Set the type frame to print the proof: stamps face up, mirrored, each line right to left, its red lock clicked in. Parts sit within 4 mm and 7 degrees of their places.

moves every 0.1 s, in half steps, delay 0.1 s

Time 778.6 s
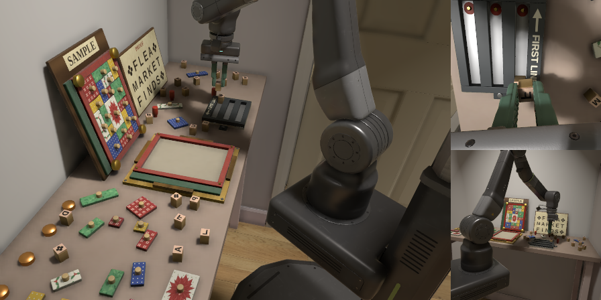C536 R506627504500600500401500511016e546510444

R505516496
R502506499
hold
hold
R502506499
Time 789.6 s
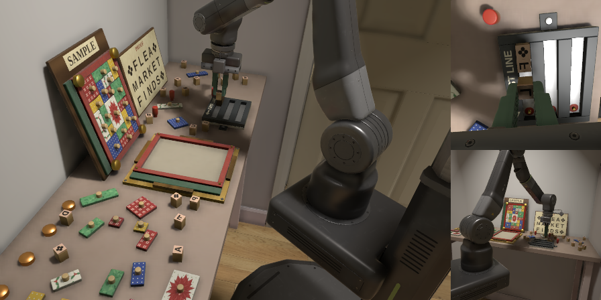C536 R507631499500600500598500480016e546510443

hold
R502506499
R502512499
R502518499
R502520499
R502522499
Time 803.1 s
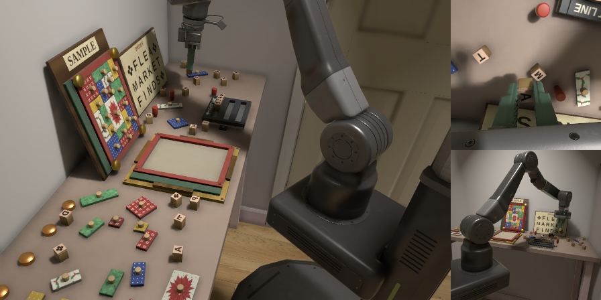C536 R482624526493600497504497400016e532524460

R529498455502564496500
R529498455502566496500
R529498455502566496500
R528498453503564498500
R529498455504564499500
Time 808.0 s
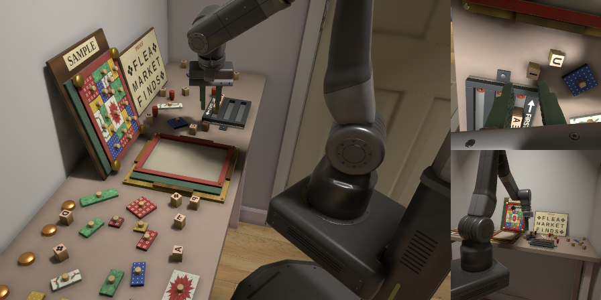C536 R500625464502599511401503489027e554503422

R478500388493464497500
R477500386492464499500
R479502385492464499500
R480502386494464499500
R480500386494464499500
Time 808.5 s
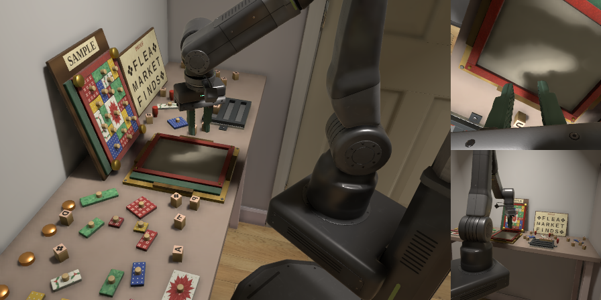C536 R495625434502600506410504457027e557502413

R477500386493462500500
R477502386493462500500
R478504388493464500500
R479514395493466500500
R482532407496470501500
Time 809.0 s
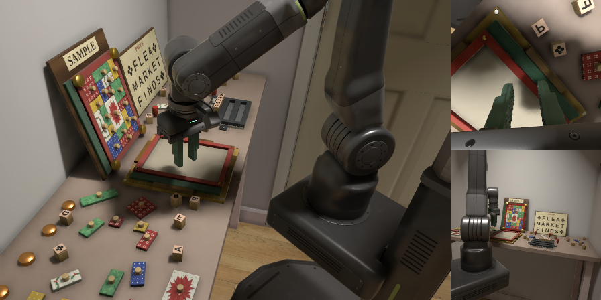C536 R489626404500600502429502429027e556502405

R487540433496478501500
R493538466
R497526490498496501500
hold
R501502502
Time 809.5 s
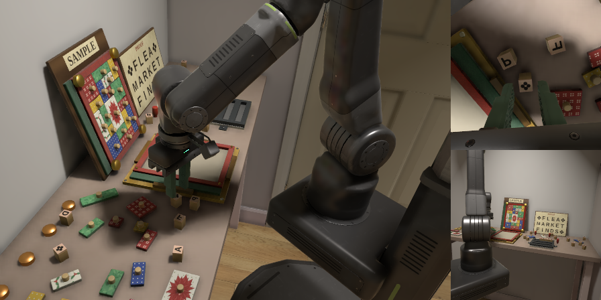C536 R487634391500600501440501420027e547506398

hold
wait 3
R502500503
hold
hold
R501498502
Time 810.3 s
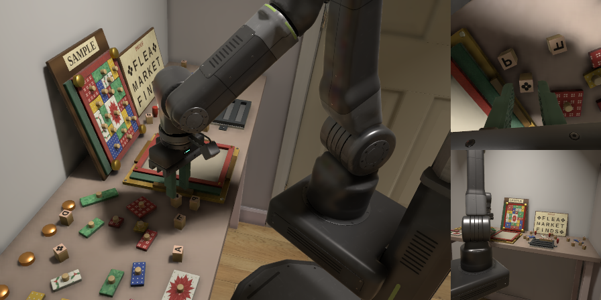C536 R487634392500600500440500420027e547506398

hold
R501500502
R500508503
R500516503
R501522502
R501524502
R501520502
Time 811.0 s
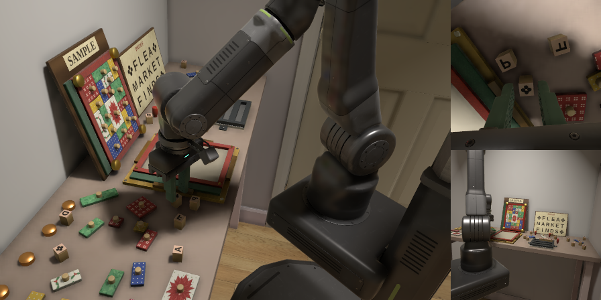C536 R486638392500600500440500420027e544507397

R501512502
R503506500
hold
hold
R501498502500500500473
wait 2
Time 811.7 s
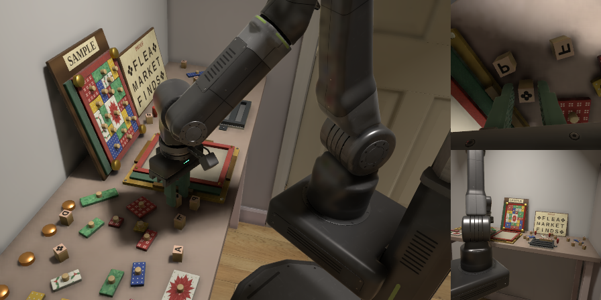C536 R487641392500600500440500420027e542508396

R500500500
hold
hold
R501498502
R501486502
R502470503
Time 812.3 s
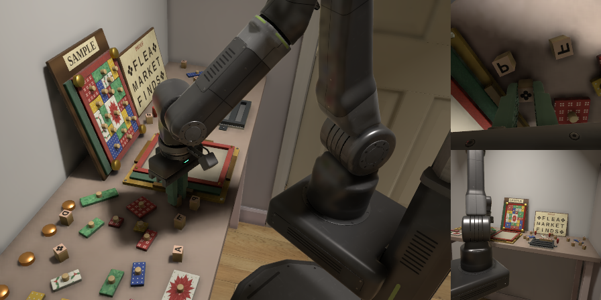C536 R486641392500600500440500420016e542508396

R505444514500504500500
R508426529500510500500
R512432558500520500500
R517452586500530500500
R520474604500534500500
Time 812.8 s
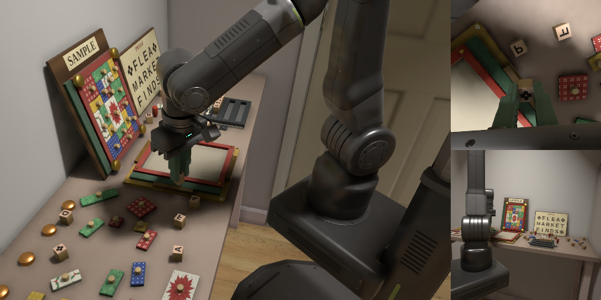C536 R488627398500600500434500425016e554503403

R523490607500536500500
R522498610502538499500
R523502611502538499500
R523502611502536499500
R522500610502536499500
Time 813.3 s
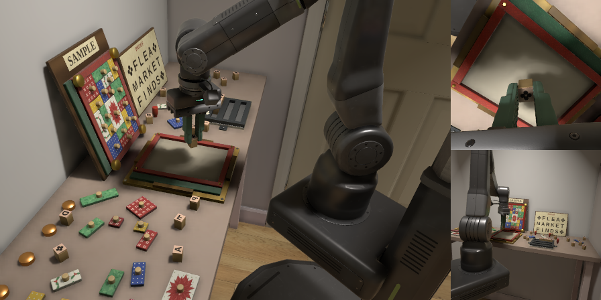C536 R493623427500600499413500451016e559501411

R522500610502538499500
R523502611503538500500
R523502611503536500500
R522500610502536499500
R522502610500538500500
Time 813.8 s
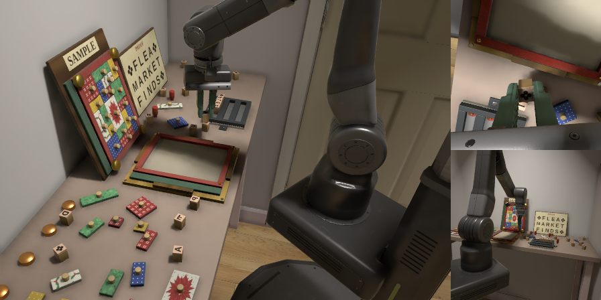C536 R499623456500600500401500484016e557502420

R521506608501538502500
R521518601503534500500
R517528586502528499500
R511532556502518499500
R504530526502508499500
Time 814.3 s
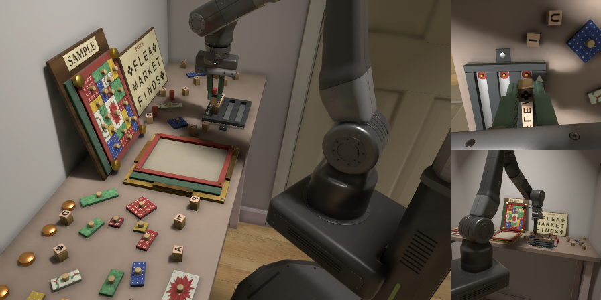C536 R504627483500600499401500515016e550506433

R502518506
hold
hold
hold
hold
hold
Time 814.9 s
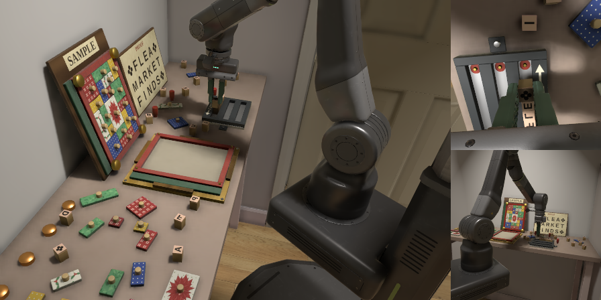C536 R504631486500600500402500519016e547508436

hold
R502500496
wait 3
R500506500
R501512502
R503518500
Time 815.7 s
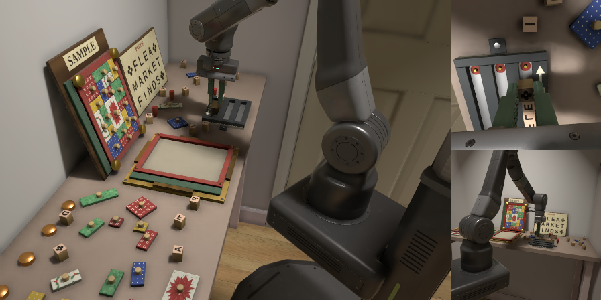C536 R504631486500600500402500519016e547508436

R502520499
R502522499
R500520500
R503516500
R501512502
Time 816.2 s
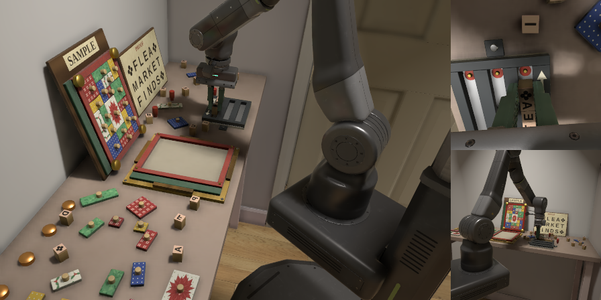C536 R504637486500600500402500519016e544510438

R502506503
hold
hold
hold
R502500499500502500511
hold
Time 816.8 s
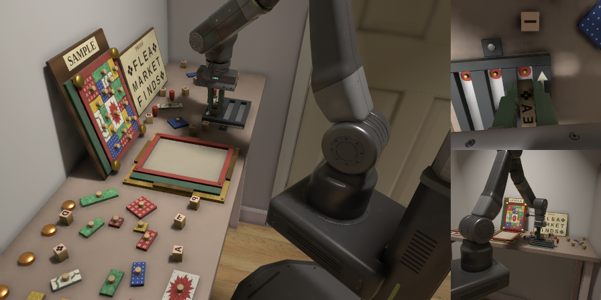C536 R504639487500600500402500519016e543510440

hold
hold
hold
hold
R502490499
R502478499
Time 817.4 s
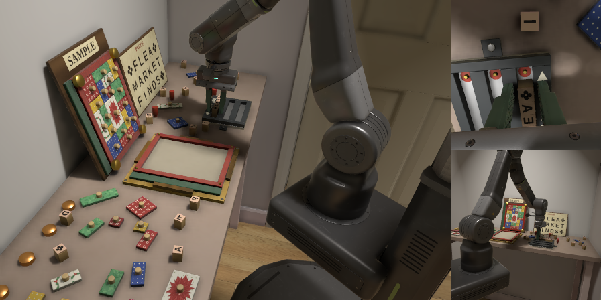C536 R504639487500600500402501520027e542510440

R492460506
R474440519501502502500
R450442536500504500500
R424460555500506500500
R405484566500508500500
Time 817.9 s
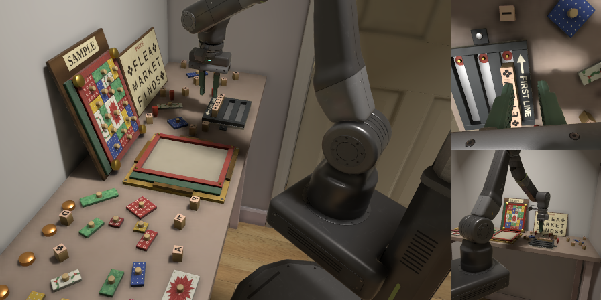C536 R497627492500600500402500522027e545509438

R400496570500510500500
R406508565500510500500
R419522558501508502500
R442530542501506502500
R471530521
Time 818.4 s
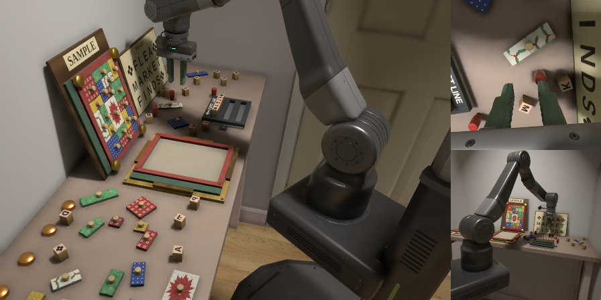C536 R472629509501600500404501529027e527522450

R490522507
hold
R502502499
hold
hold
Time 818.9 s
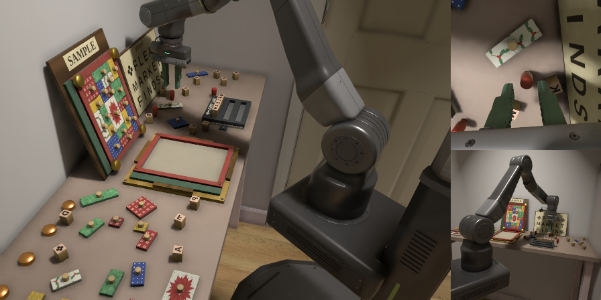C536 R469633511500600500405500530027e523526453

R502508499
R500518500
R499526498
R500528497
R502524499
R503516500
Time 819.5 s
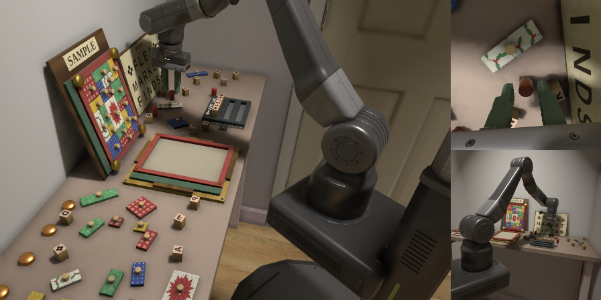C536 R469638511500600500405500530027e521528454

hold
R502500499
R502498499500500500473
hold
hold
hold
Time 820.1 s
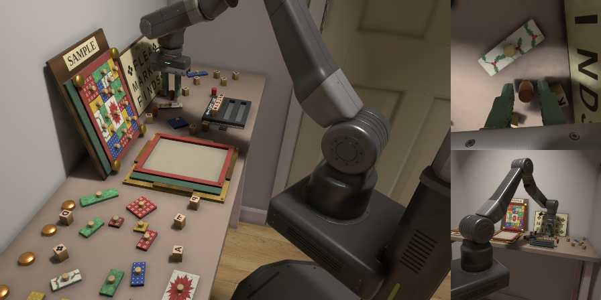C536 R469640511500600500405500530027e520529455

hold
hold
R502496499
R502484499
R503468498
R510444493
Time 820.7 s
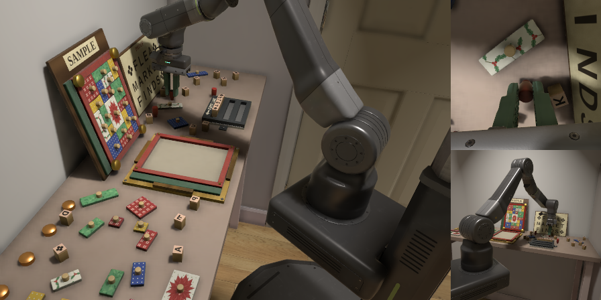C536 R469639511500600500405500530015e521528454

R520426483500498500500
R542428465500496500500
R561446448500494500500
R573470437500494500500
R580488433500492500500
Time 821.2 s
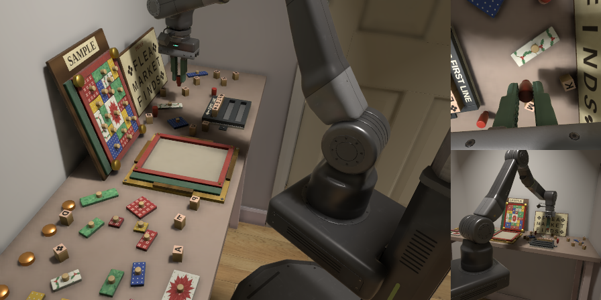C536 R477624504500600500404500528015e532517446

R581498432499492498500
R581504434499492498500
R574518439500494500500
R565530446500494500500
R540534466
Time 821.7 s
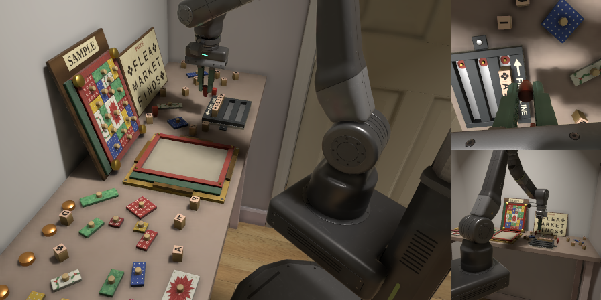C536 R498624487500600500402500521015e548507434

R518530484
R504518495
R502506499
hold
hold
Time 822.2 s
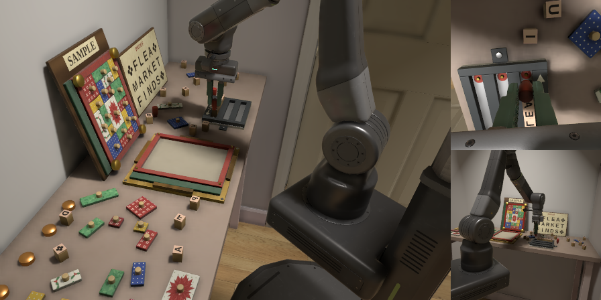C536 R504630482500600500402500520015e548507434

R500506500
R500516500
R502520499
R502520499
R502518499
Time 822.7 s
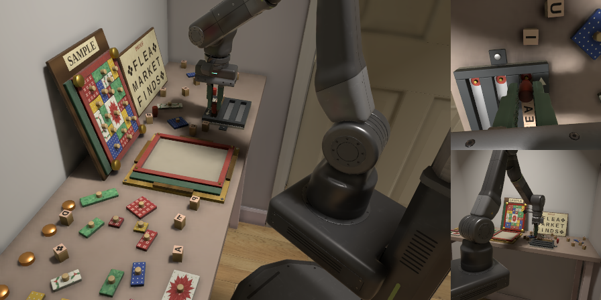C536 R504634483500600500402500520015e546508435

R502516499
R500514500
R502516499
R502518499
R502522499
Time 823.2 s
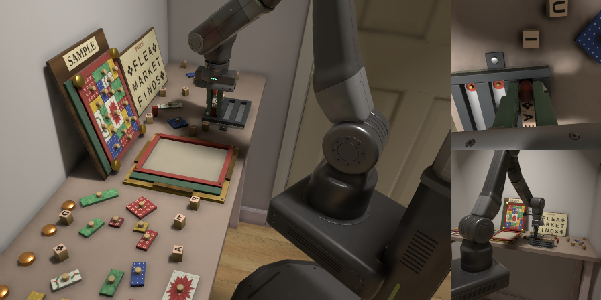C536 R503637483500600500402500520015e544509437

R502524499
R502520499
R502520499
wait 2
R502514499
R502508499
R502502499
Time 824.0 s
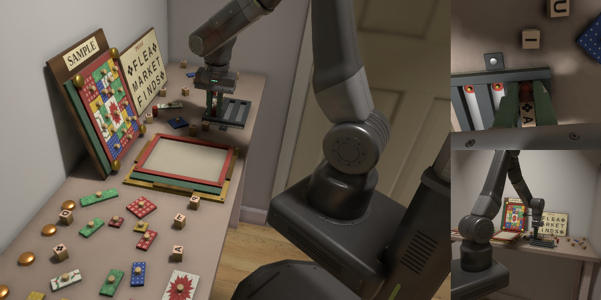C536 R503639483500600501402500519015e543510437

R502496499
hold
hold
R502494499500500500511
hold
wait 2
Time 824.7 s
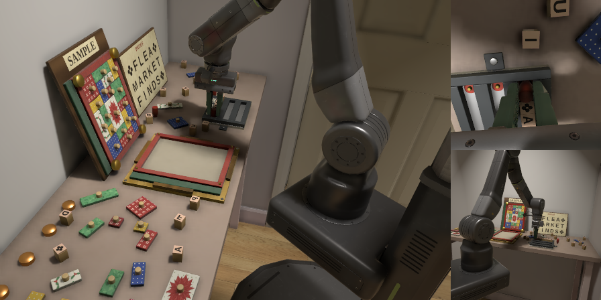C536 R503639483500600500402500520015e543509437

hold
hold
R502498499
R502488499
R498472501
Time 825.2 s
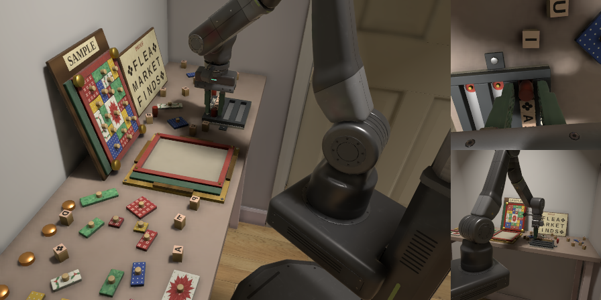C536 R503638483500600500402500519026e543509437

R492452516500508500500
R480442534500516500500
R466454556500526500500
R454474573500534500500
R448490582500538500500
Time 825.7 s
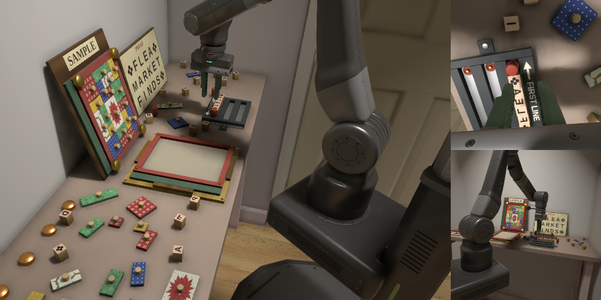C536 R499627489500600500405500530026e546508437

R449498583500538500500
R449502583500538500500
R450508581501538502500
R457522573501536502500
R463536561501530502500
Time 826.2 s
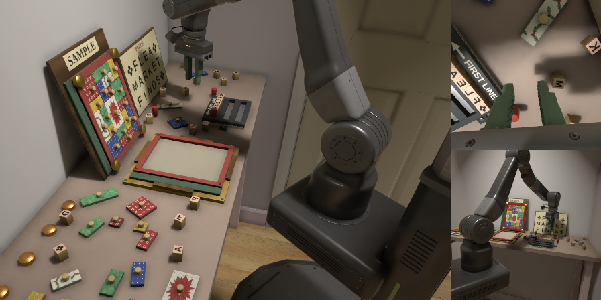C536 R485626512500600500421501562026e534518451

R476538539500518500500
R491530514
R498514501501502502500
R502504499
hold
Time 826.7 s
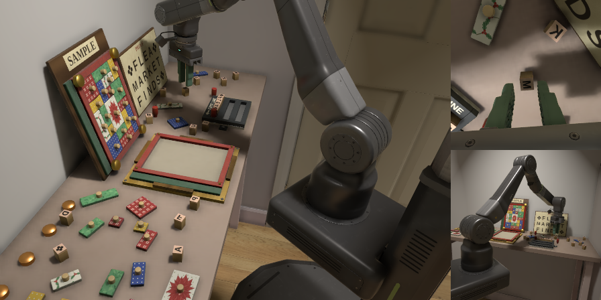C536 R479634521500600499432501573026e527527459

hold
R499506498
R499516498
R499522498
R502524499
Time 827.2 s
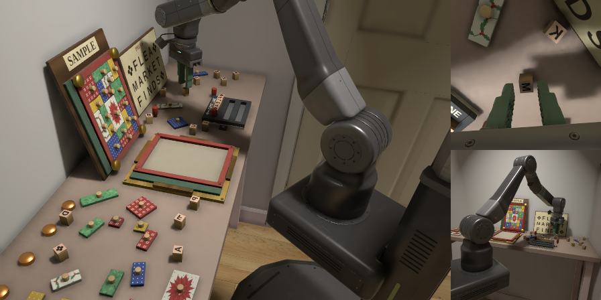C536 R479636521500600500432500573026e526527459

R502520499
R502514499500500500473
hold
R502500499
hold
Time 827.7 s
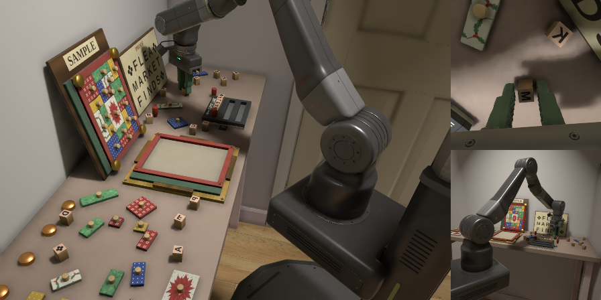C536 R479641521500600500432500573017e525529460

R502496499
R502484499
R502468499
R511446495500494500500
R523430491500488500500
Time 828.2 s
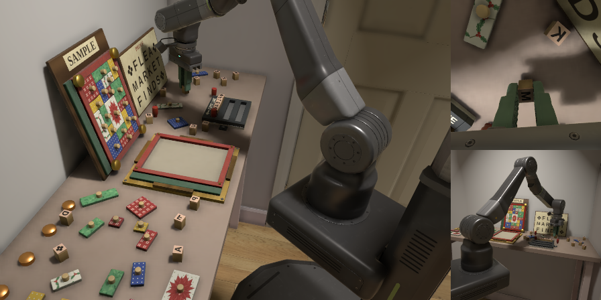C536 R479638521500600500432500573016e526528459

R548432481500480500500
R569450473500470500500
R583472468500464500500
R586488465500460500500
R588498464500460500500
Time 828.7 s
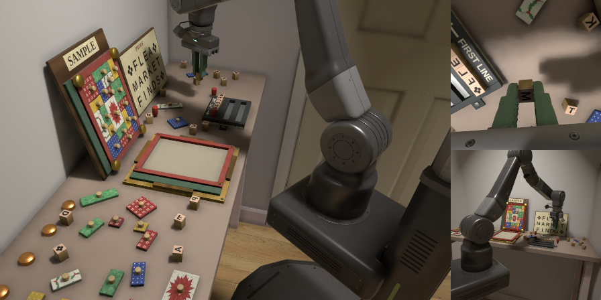C536 R492624516500600500417500556016e538516451

R588504464499460498500
R584514466500462497500
R575526471502466499500
R549530479500478500500
R522528489500490500500
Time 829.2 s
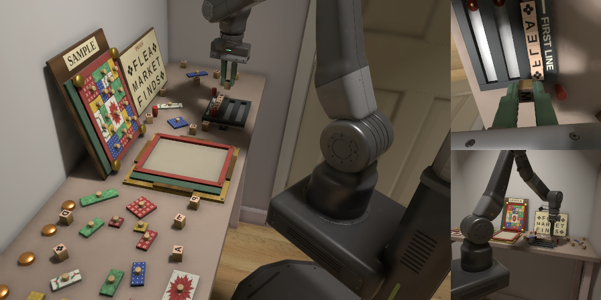C536 R515627507500600500403500524016e550509445

R506516495
R502504499
hold
hold
R500506497
R500514497
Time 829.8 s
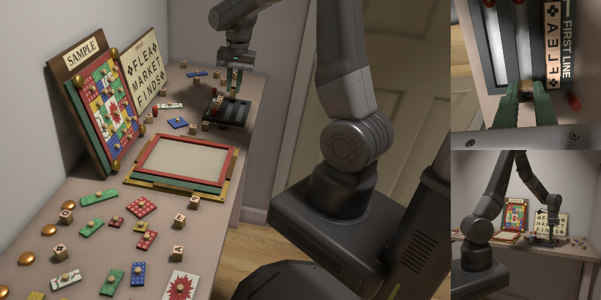C536 R517631506500600500402500519016e550509446

R502520499
R502520499
R502520499
R502520499
R500516500
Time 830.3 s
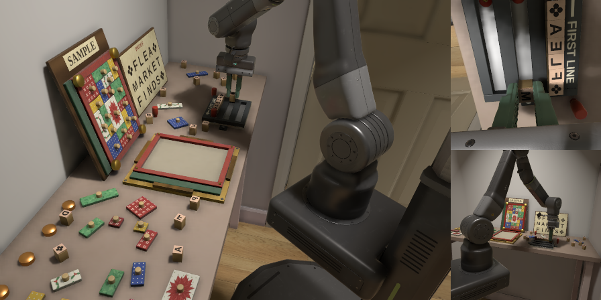C536 R518636506500600500402500519016e548511448

R501512502
R501506502
R502502503
hold
hold
